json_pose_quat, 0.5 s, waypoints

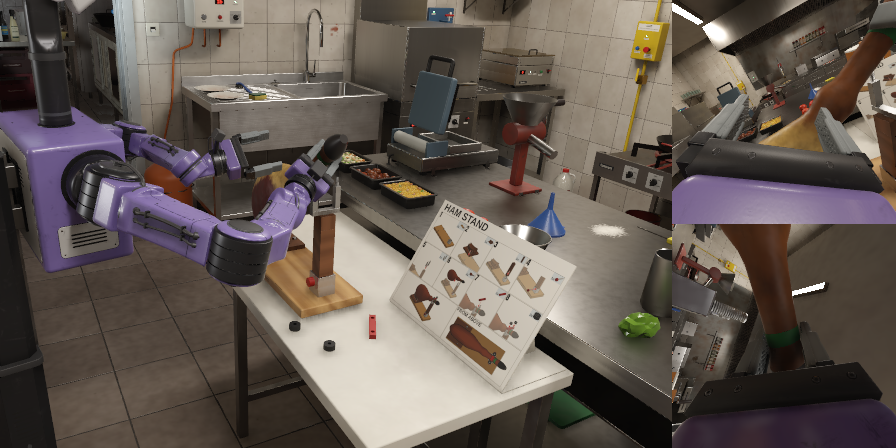R 588 -194 399, 83 43 37, -56 53 64, 44. L 550 0 364, 96 -25 15, -12 -81 -58, 94. Base. Camera -221 -1270 774, 57 73 -38, 80 -60 4
{"right": {"position": [0.588, -0.194, 0.399], "rotation": [0.674, 0.080, 0.557, 0.478], "gripper": 0.044}, "left": {"position": [0.550, 0.000, 0.364], "rotation": [0.141, -0.590, 0.277, -0.745], "gripper": 0.094}, "base": [0.000, 0.000, 0.000]}

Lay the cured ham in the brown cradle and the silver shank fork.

{"right": {"position": [0.589, -0.196, 0.385], "rotation": [0.669, 0.091, 0.558, 0.482], "gripper": 0.034}, "left": {"position": [0.550, 0.003, 0.364], "rotation": [0.141, -0.590, 0.275, -0.746]}, "base": [0.000, 0.000, 0.001]}
